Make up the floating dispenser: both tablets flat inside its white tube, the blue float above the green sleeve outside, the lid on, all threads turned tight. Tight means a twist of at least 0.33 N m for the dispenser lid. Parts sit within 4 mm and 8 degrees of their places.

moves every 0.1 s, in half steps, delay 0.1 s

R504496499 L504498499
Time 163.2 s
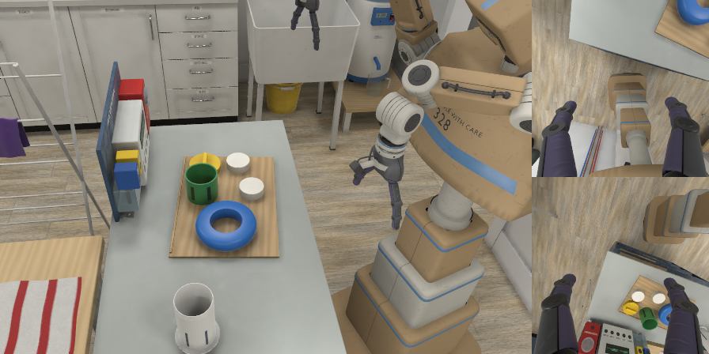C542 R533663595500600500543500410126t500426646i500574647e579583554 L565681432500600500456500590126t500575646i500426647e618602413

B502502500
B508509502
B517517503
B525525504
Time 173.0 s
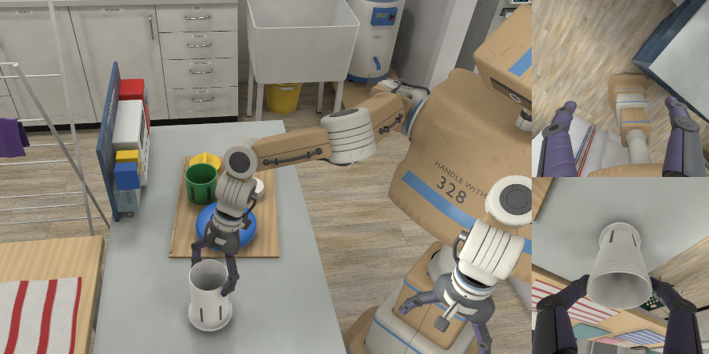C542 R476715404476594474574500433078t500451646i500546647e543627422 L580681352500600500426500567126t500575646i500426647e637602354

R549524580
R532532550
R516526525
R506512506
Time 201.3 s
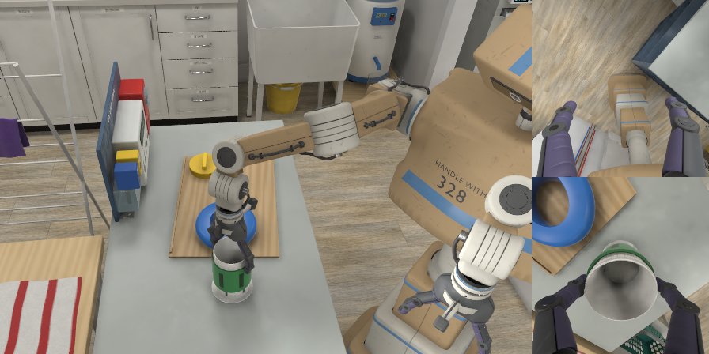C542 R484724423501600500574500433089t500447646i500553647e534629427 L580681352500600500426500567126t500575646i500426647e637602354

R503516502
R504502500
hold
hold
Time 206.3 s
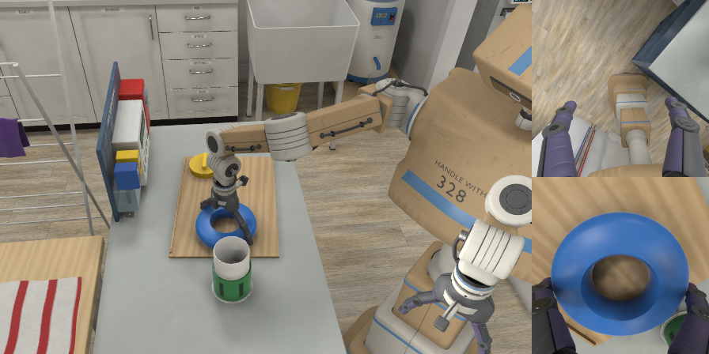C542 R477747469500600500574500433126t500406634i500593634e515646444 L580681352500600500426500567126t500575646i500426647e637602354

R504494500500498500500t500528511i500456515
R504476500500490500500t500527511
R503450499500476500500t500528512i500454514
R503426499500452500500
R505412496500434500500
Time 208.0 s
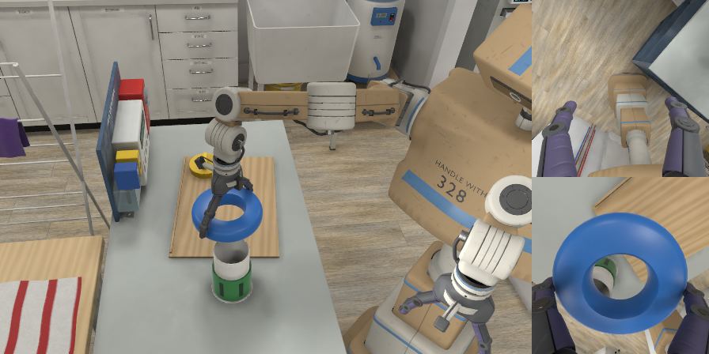C542 R482706441500600501551500586126t500409635i500591636e533619432 L580681351500600500426500567126t500575646i500426647e637602354

R514502425498434499500e510512487
R513502443497450501500
R510500469497472501500
R507498488499488502500
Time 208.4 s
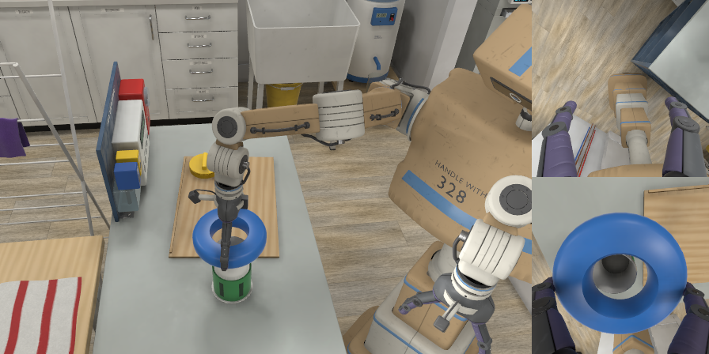C542 R484707425500600500505500600126t500409635i500591636e537621428 L580681352500600500426500567126t500575646i500426647e637602354

hold
R502496501500500500500
hold
hold
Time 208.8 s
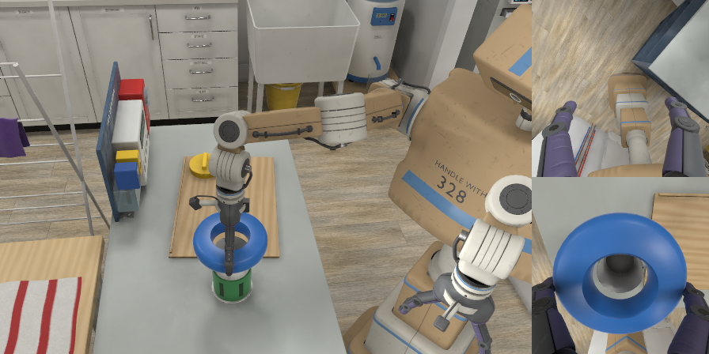C542 R484708423500600500500500600126t500409635i500591636e537622428 L580681352500600500426500567126t500575646i500426647e637602354

hold
hold
R506496501
hold
R505496503
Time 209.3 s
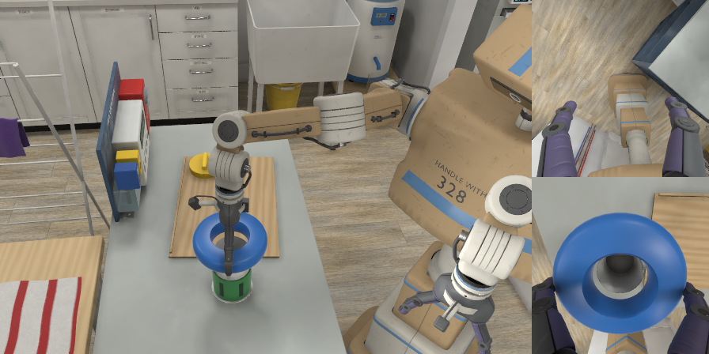C542 R484708423500600500500500600126t500409635i500591636e537622428 L580681352500600500426500567126t500575646i500426647e637602354

hold
hold
Rt500527511i500454514
R504502500
R504512500
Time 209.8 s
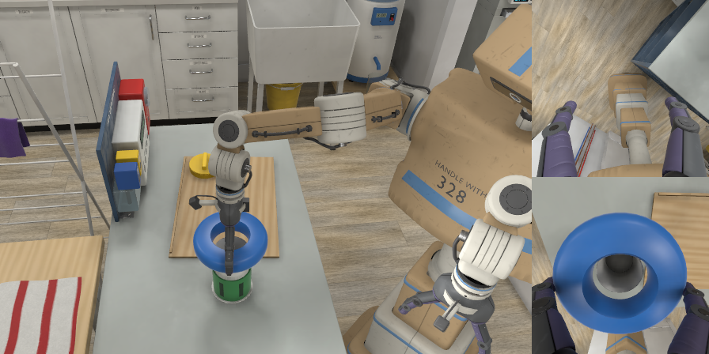C542 R484708423500600500500500600126t500409635i500591636e537622428 L580681352500600500426500567126t500575646i500426647e637602354

R504522500
R504524500
R504532500
R504546500
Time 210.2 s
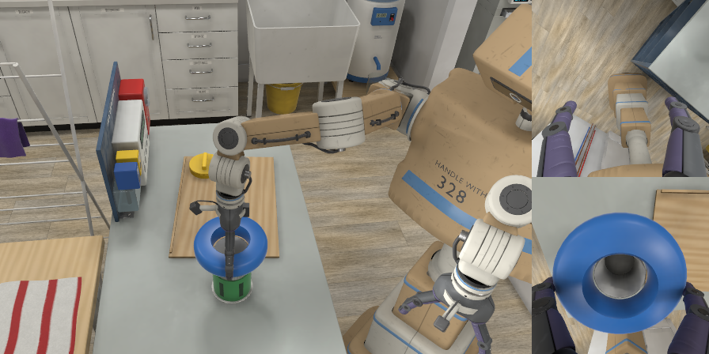C542 R484712423500600500500500600126t500409635i500591636e537624427 L580681352500600500426500567126t500575646i500426647e637602354

R503556502
R504554500
R504536500
hold
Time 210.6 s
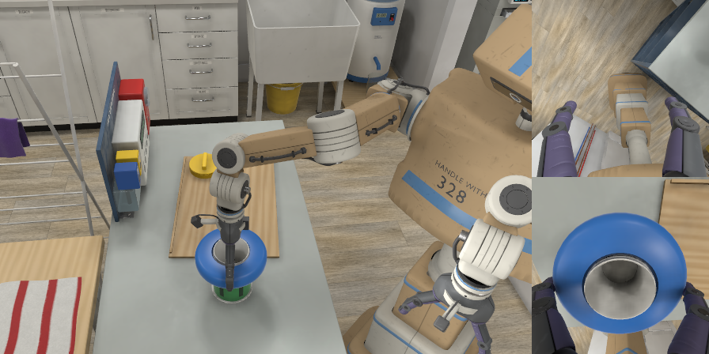C542 R484723423500600500500500600126t500409635i500591636e535632425 L580681352500600500426500567126t500575646i500426647e637602354

hold
R503496502
hold
hold
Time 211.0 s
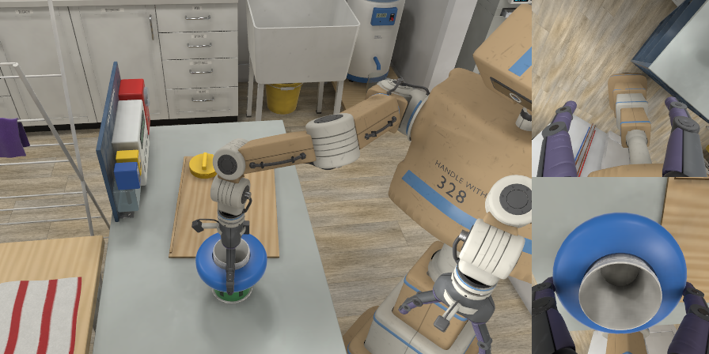C542 R485726423500600500500500600126t500409635i500591636e535633425 L580681352500600500426500567126t500575646i500426647e637602354

Rt500520509i500465513
R504494500t500506504i500489506
Rt500499499i500501499
R504492500t500497498i500503498
R503490502t500496496i500506496
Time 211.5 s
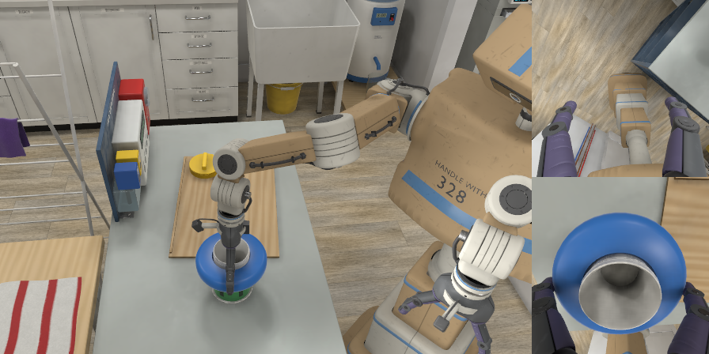C542 R485726423500600500500500600126t500407634i500591636e535633425 L580681352500600500426500567126t500575646i500426647e637602354

R503488502t500490491i500512493
R504480500t500493493i500509494
R504472500t500496496
R504470500t500499499
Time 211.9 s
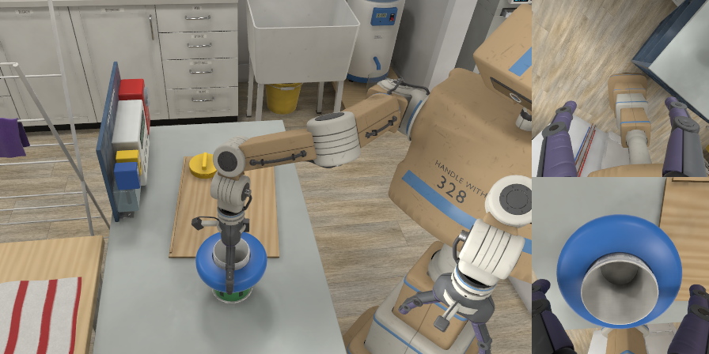C542 R484723423500600500500500600126t500399627i500603629e535631425 L580681352500600500426500567126t500575646i500426647e637602354

R503470502
R503480502
R503486499i500501499
R503492499
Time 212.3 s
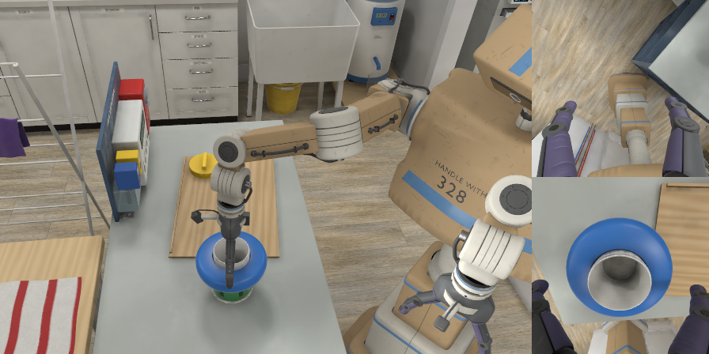C542 R485718423500600500500500600126t500399627i500601629e536628426 L580681352500600500426500567126t500575646i500426647e637602354

hold
hold
R500478516500502500500t500512510i500487508
R497460535502508501500
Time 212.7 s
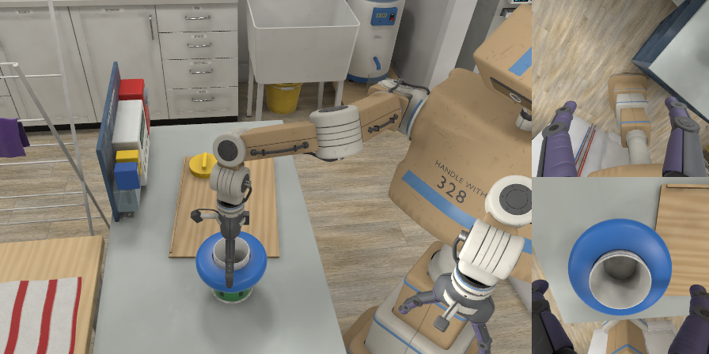C542 R484718423500600500500500600126t500399627i500601629e536628426 L580681352500600500426500567126t500575646i500426647e637602354

R486456570503516504500t500512510i500487508
R479462603503522504500t500511508i500490507e476474530
R475474619504524505500t500511508i500488508e464480540
R472484624504526505500t500511507i500488507
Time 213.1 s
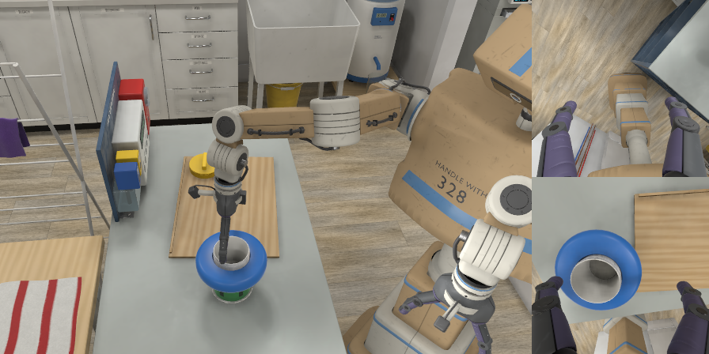C542 R481710436498600501510499600126t500413638i500587638e534623429 L580681351500600500426500567126t500575646i500426647e637602354

R473494627504526505500t500510505i500487506
R473500622504524505500t500509502i500488503
R474508621506524506500t500507501i500491502
R474516621506526506500t500505500i500494500
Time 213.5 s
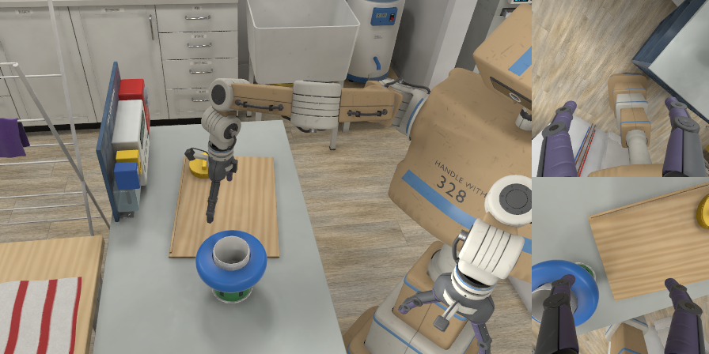C542 R475709460496600503526498597126t500425645i500574646e525622439 L580681352500600500426500567126t500575646i500426647e637602354

R475524623505526507500t500504500i500497500
R475528619503526506500t500499502i500492502
R474532616503526506500t500509504i500479503
R475538614502524508500t500501500i500498500
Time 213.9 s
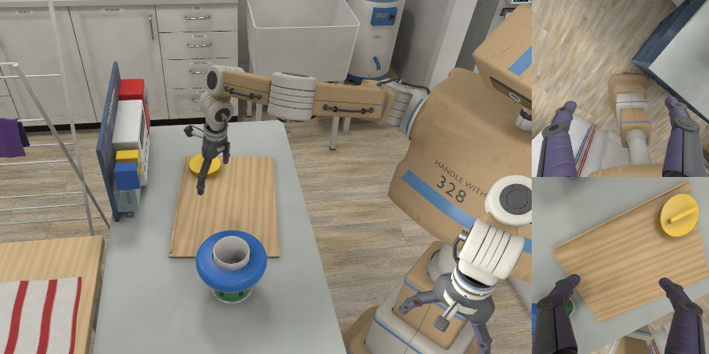C542 R468714489493599508546496589117t500432646i500565647e515626453 L580681352500600500426500567126t500575646i500426647e637602354

R475542614504524509500t500509500i500491501
R476546613504526509500t500497497i500512498
R475550610504526509500
R476552605501524510500
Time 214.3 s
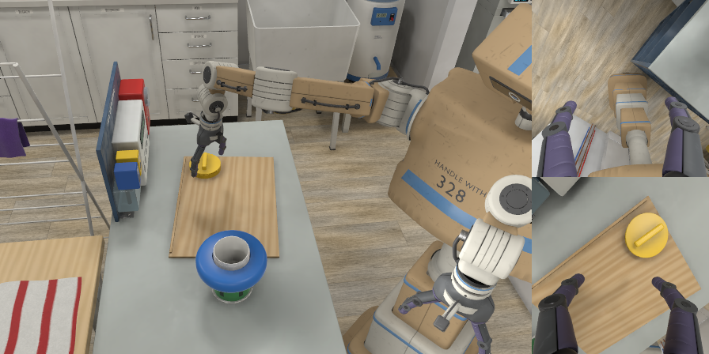C542 R462724513490599511562497579102t500438648i500556648e507634471 L580681352500600500426500567126t500575646i500426647e637602354

R481544588501520510500
R485534567502516508500
R493518537502510505500
R499504513
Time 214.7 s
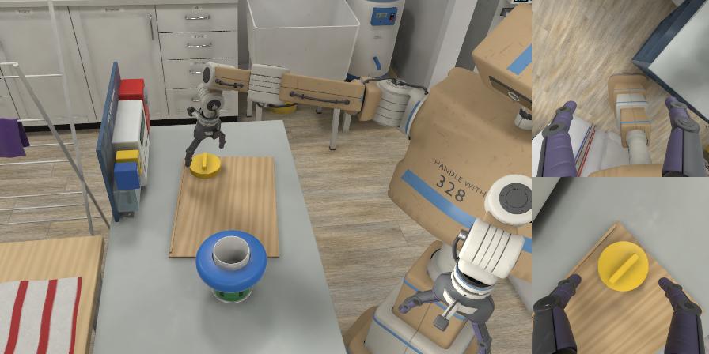C542 R457734533488598514573499568115t500434646i500565647e505643489 L580681352500600500426500567126t500575646i500426647e637602354

R502498501
hold
hold
hold
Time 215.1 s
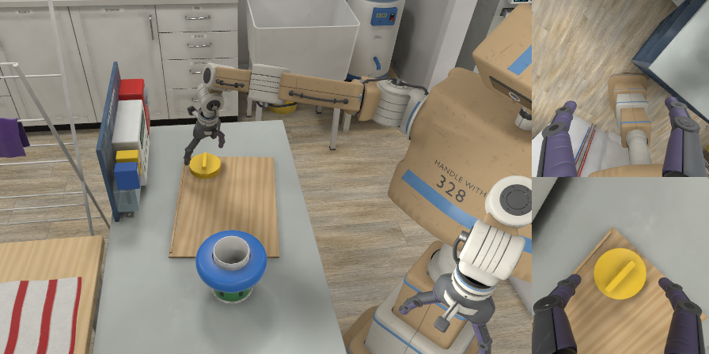C542 R457735534487598515574500567115t500433646i500565647e505644491 L580681351500600500426500567126t500575646i500426647e637602354

hold
hold
R504496497
hold
R504496497
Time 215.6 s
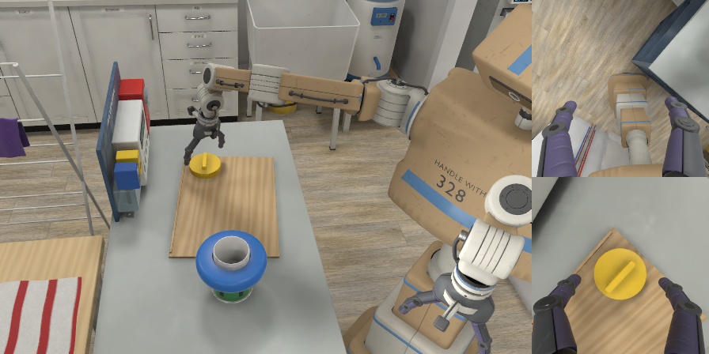C542 R457735534487598515574500567115t500433646i500565647e505644491 L580681352500600500426500567126t500575646i500426647e637602354

hold
hold
R504520500
R504544500
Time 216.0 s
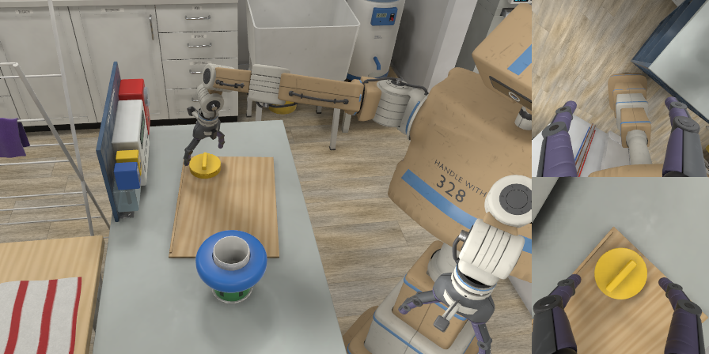C542 R456736534487598515574500567115t500433646i500566647e505644491 L580681352500600500426500567126t500575646i500426647e637602354

R505552503
R503546502
R504524500
hold
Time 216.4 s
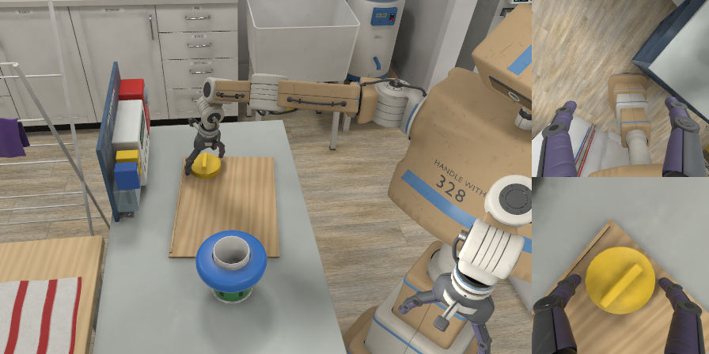C542 R456747534487598515574500567116t500433646i500566647e506652494 L580681352500600500426500567126t500575646i500426647e637602354

R504496497
hold
hold
Rt500508500i500495500
Rt500514500i500489500
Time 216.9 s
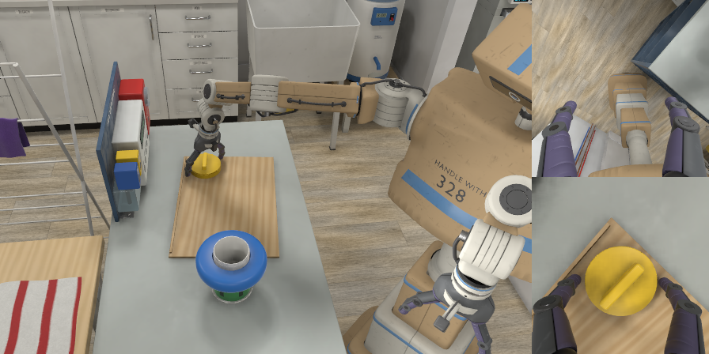C542 R456747534487598515574500567115t500434646i500565647e506653494 L580681352500600500426500567126t500575646i500426647e637602354

Ri500489500
Rt500502501i500497501
Rt500508502i500482502
Rt500521501i500463499
